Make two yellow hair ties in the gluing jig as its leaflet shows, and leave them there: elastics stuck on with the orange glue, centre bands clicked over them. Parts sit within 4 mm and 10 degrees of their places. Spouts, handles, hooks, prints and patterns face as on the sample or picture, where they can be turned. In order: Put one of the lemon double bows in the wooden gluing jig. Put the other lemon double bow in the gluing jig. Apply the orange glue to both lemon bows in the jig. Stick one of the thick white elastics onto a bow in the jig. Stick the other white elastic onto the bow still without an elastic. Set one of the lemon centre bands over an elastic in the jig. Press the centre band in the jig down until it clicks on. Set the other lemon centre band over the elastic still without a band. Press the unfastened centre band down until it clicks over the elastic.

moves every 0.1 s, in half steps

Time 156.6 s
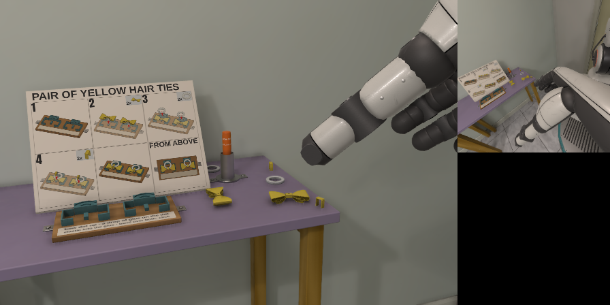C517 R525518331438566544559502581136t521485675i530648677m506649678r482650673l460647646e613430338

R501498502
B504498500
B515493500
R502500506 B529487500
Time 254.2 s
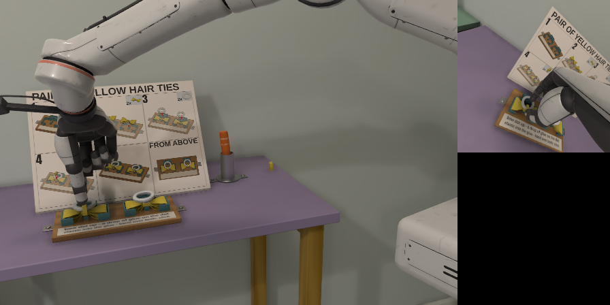C517 R422579455500600501477499597007t522544677i523589678m506555609r486557593l470556584e530483400

Rm501499502
Rm501499502
Rt500503500i500497500m501507496
R503498501t500505500i501495500
R503498503t500505500
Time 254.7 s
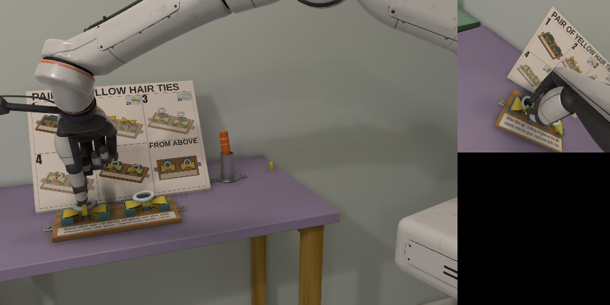C517 R422579455500600501477499597005t522547677i523586678m508561606r486557593l470556584e530483400

R503500503t500505500i501495500
R504500500t500505500i501495500
R504502499t500505500i501495500
R502500499t499505500i500495500
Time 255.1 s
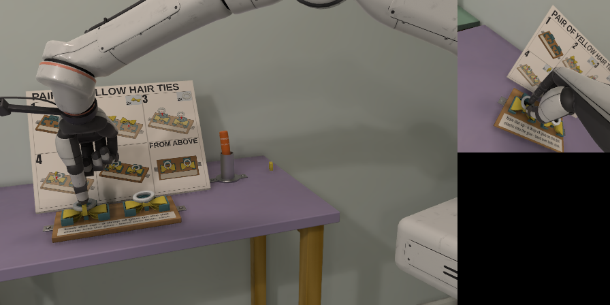C517 R422580455500600501477499597000t522553677i524580678m508561606r486557593l470556584e530483400

R502500499t499505500i500495500
R503500501t500505500i500495500
Rt500501500i500497500
R504500499t500505498i500495498m501500498r500500499
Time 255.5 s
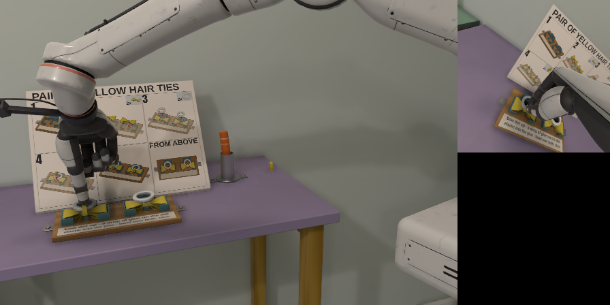C517 R422580455500600501477499597000t521557677i524576679m508561606r486557593l470556584e530483400

Rt501510497i501490497m501500496r500500496l500501497
Rt501514495i501487495m501500495l501501496
Rt501506498i501494498m500500495r500500496
Rt501503499i501497499m500500495r500500496l501501497
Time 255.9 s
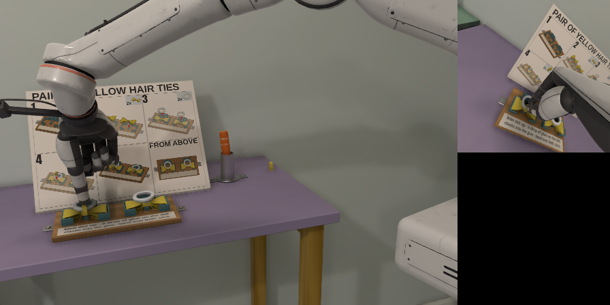C517 R422581455500600501477499597000t521558676i524575678m509562600r486557589l470557580e530483400

R502498499t501502499m501500496r500500496l500500497
R502502499i501497499m501501497r499501497l500501497
R501506497l500500499
R503510497
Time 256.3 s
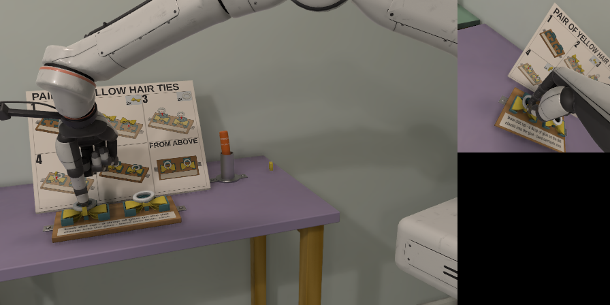C517 R422582455500600501477499597000t521557676i525575678m510563596r486558585l470557577e530484400

R504512499
R504514499m500500501
R504520499t501508498i501493498
R506520498t501512496i501489496m500500498r500501498l500500499
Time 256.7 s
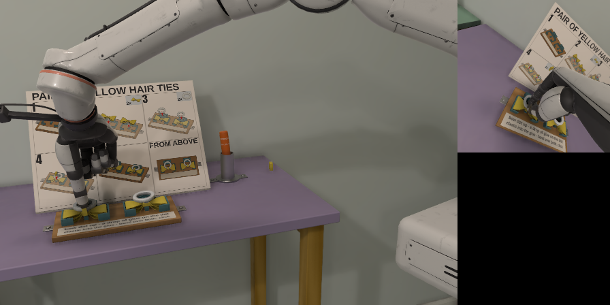C517 R421583455499600501477499597000t521558676i525574678m510563597r486558585l469557577e530484400

Ri501488496m500500496r500501497l500501497
Rt502512496m500500496r500501496
Rt502512497m500501496r500501497l501501497
R507522497r500501497l500501498
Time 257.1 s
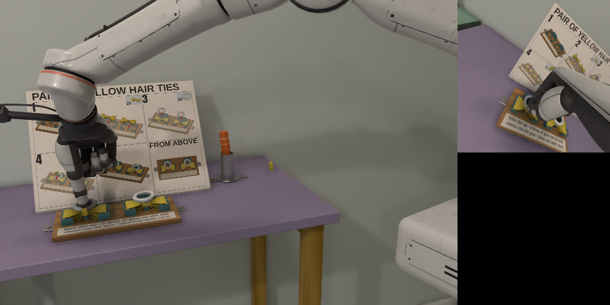C517 R421583455499600501476499597000t520559676i524574678m510563591r486559581l469559574e530484400

R507526497m500501497r500502498l500501498
R507532497
hold
R510532498
Rr499501499
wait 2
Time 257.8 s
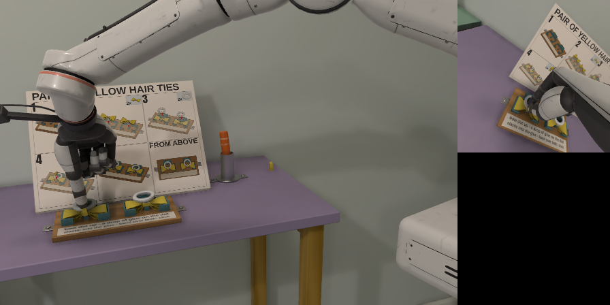C517 R421583455499600501476498597000t520559676i524574678m510564589r485561579l468559572e529485400

R510536498
R510540498
hold
hold
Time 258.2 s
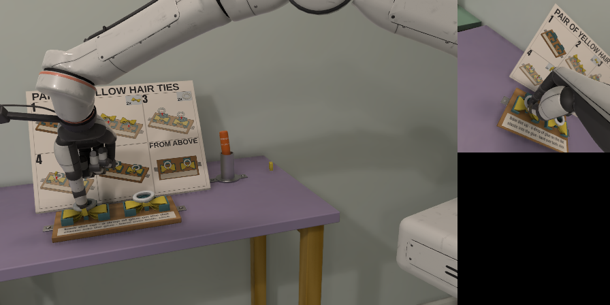C517 R421583455499600501476498597000t520559676i524574678m510564589r485561579l468559572e529485400

R511532500
R511526500
R511518500
R511510500
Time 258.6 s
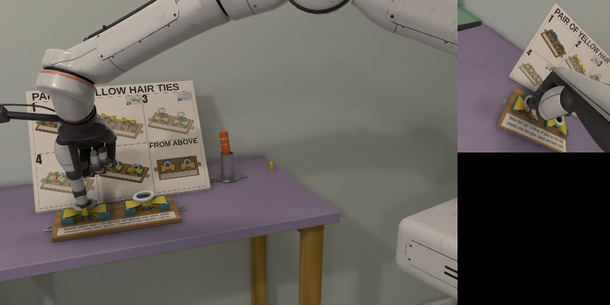C517 R421583455499600501476499597000t520559676i524574678m510564589r485561579l468559572e530485400

R509502501
R507496502
R506486500t502512496
R504478500
